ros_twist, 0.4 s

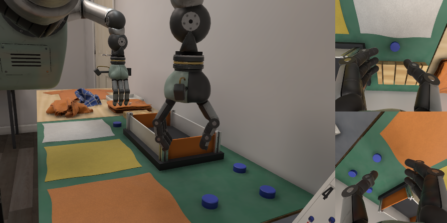R 334 -350 145, 1 0 -100, -82 58 -1, 59, tips 0 -39 145, 23 38 147, 0 38 147, -23 38 147. L 361 249 118, 0 0 -100, 4 100 0, 55, tips 0 37 145, 23 -35 147, 0 -35 147, -23 -35 147. Base. Camera 66 -795 330, 44 87 -23, 90 -44 4

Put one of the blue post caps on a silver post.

right_twist: {linear: {x: 0.000, y: 0.000, z: 0.000}, angular: {x: 0.00, y: 0.00, z: 0.00}}
right_gripper: {position: 0.059}
right_thumb: {thumb_x: 0.000, thumb_y: 0.000, thumb_z: 0.000}
right_index: {index_x: 0.000, index_y: 0.000, index_z: 0.000}
right_middle: {middle_x: 0.000, middle_y: 0.000, middle_z: 0.000}
right_ring: {ring_x: 0.000, ring_y: 0.000, ring_z: 0.000}
left_twist: {linear: {x: -0.001, y: 0.030, z: -0.144}, angular: {x: 0.00, y: -0.02, z: 0.08}}
left_gripper: {position: 0.056}
left_thumb: {thumb_x: 0.000, thumb_y: 0.000, thumb_z: 0.000}
left_index: {index_x: 0.000, index_y: 0.000, index_z: 0.000}
left_middle: {middle_x: 0.000, middle_y: 0.000, middle_z: 0.000}
left_ring: {ring_x: 0.000, ring_y: 0.000, ring_z: 0.000}
cmd_vel: {linear: {x: 0.000, y: 0.000}, angular: {z: 0.000}}
